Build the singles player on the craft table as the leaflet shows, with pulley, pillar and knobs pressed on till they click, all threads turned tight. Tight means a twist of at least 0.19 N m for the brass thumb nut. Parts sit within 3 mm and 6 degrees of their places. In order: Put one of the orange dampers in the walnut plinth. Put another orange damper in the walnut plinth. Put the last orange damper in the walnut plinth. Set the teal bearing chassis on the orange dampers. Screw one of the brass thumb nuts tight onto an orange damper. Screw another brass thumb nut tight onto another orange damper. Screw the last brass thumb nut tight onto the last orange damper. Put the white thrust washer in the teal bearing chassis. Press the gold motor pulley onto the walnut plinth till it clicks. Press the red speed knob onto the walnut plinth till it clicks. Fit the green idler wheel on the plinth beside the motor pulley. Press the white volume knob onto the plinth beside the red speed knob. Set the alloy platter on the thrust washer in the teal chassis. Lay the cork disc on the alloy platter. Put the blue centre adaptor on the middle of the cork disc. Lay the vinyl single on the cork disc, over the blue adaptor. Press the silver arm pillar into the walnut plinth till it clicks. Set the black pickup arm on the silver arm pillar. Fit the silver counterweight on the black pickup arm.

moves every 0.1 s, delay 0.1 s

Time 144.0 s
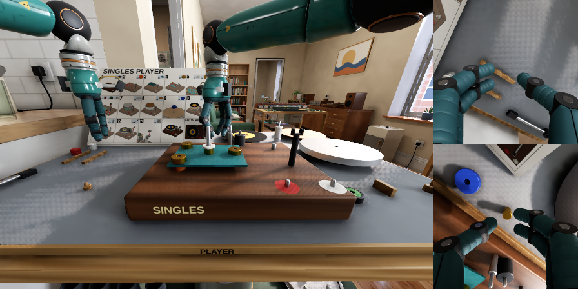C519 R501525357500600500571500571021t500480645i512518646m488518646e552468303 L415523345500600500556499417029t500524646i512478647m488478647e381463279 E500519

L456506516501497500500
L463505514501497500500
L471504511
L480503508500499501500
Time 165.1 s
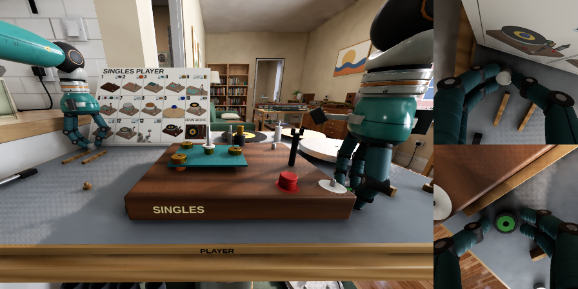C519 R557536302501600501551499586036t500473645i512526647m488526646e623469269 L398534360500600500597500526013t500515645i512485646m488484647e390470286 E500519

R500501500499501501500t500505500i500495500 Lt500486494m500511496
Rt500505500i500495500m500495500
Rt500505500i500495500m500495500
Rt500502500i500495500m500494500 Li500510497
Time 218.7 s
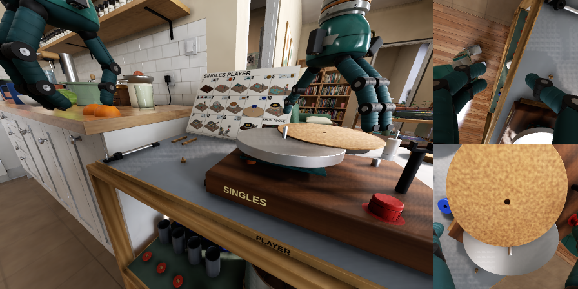C519 R546508320500600502518502402126t500413638i512590636m488590636e610458282 L449499307500600500527500596050t500534645i512467647m488468647e381450276 E500519

R487501497t500504503i500495504m500495504
Rt500505503i500496503m500494504
Rt500505503i500495503m500494504
R500500500i500494504m500493504
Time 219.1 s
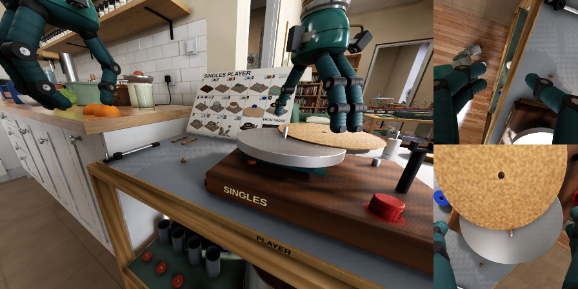C519 R539508318500600502510502400126t500417641i512584641m488584641e606458286 L449499307500600500527500596050t500534645i512467647m488468647e381450276 E500519

Rt500503502i500494503m500494503
Rt500503502i500495503m500494503
Rt500503502i500494503m500495503
Rt500503501m500496501
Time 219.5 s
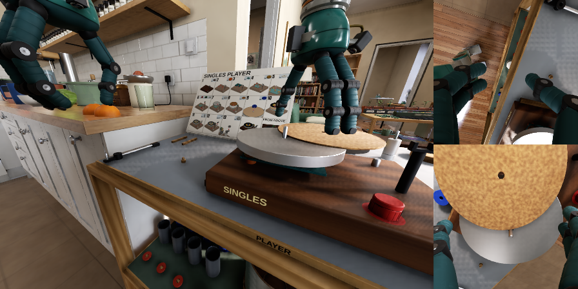C519 R539508318500600502510502400126t500422644i512577645m488576645e606458286 L449499307500600500527500596050t500534645i512467647m488468647e381450276 E500519

Rt500504501i500495502m500495501
Rt500504500i500496500m500495500
Rt500503500i500495500m500495500
Rt500505500i500495500m500495500
Rt500505500i500495500m500495500
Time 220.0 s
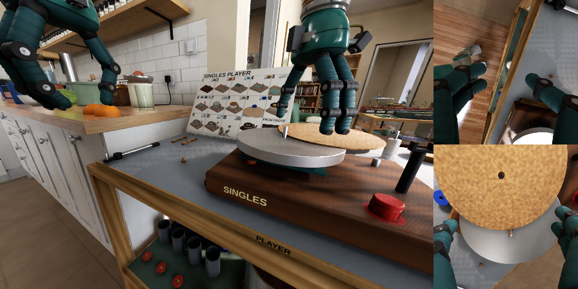C519 R539508318500600502510502401120t500430646i512568647m488566647e606458286 L449499307500600500527500596050t500534645i512467647m488468647e381450276 E500519

Rt500505500i500495500m500496500
Rt500504500i500495500m500496500
Rt500503500i500496500m500496500
Rt500503500i500496500m500496500
Rt500503500i500496500m500496500
Rt500503500i500496500m500496500
Rt500504500i500495500m500496500
Rt500504500i500495500m500496500
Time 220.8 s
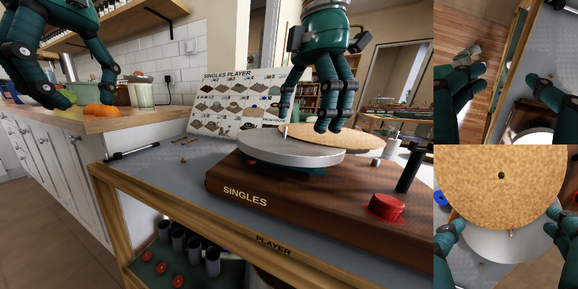C519 R539508318500600502510502400102t500439646i512558647m488557647e606458286 L449499307500600500527500596050t500534645i512467647m488468647e381450276 E500519

Rt500504500i500495500m500496500
Rt500503500i500495500m500496500
Rt500503500i500495500m500495500
Rt500504500i500495500m500495500
Rt500504500i500495500m500495500
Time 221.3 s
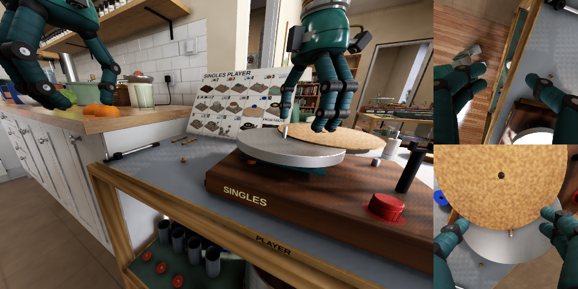C519 R539508318500600502510502400091t500443646i512551647m488552647e606458286 L449499307500600500527500596050t500534645i512467647m488468647e381450276 E500519

Rt500504500i500495500m500495500
Rt500504500i500495500m500495500
Rt500504500i500495500m500495500
Rt500504500i500495500m500495500
